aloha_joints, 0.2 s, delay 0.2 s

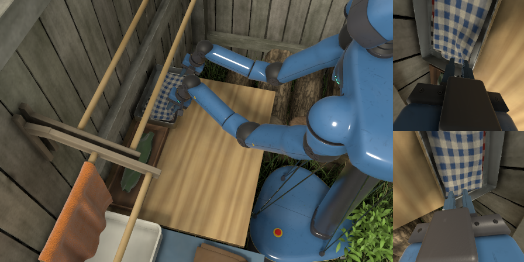R joints -1 34 68 3 -74 -98, 734 -195 79, 46 6 -88, 88 13 47, 20. L joints -24 38 60 -15 -75 -58, 707 0 80, 46 6 -89, -88 -12 -46, 20. Torso joints 667. Base. Camera 152 812 1423, 25 -47 -85, -91 -41 -5
[-0.413, 0.664, 1.055, -0.255, -1.308, -1.006, 0.22, -0.012, 0.590, 1.182, 0.059, -1.290, -1.707, 0.22, 0.667, 0.000, 0.000, 0.000]

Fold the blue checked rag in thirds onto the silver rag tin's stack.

[-0.445, 0.578, 1.300, -0.303, -1.407, -1.006, 0.30, -0.003, 0.505, 1.422, 0.075, -1.376, -1.705, 0.30, 0.667, 0.000, 0.000, 0.000]
